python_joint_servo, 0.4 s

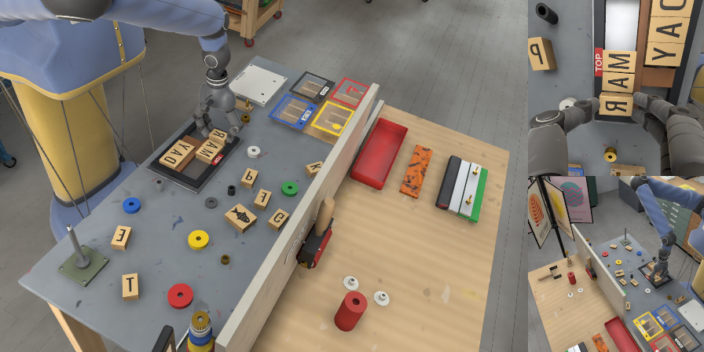R joints 117 14 -118 123 -59 7 10, 586 40 57, 7 1 -100, -99 -11 -7, 51, tips 0 -37 176, 15 37 178, -15 37 178. Torso joints 645. Base. Camera 1172 -743 938, -32 60 -73, 82 56 11
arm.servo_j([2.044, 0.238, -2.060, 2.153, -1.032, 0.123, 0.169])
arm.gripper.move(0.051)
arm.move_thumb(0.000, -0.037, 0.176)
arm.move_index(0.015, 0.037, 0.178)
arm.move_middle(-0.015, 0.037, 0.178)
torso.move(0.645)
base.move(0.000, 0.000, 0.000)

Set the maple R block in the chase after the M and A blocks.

arm.servo_j([2.032, 0.237, -2.063, 2.141, -1.032, 0.140, 0.151])
arm.gripper.move(0.037)
arm.move_thumb(0.000, -0.029, 0.174)
arm.move_index(0.015, 0.030, 0.177)
arm.move_middle(-0.015, 0.030, 0.176)
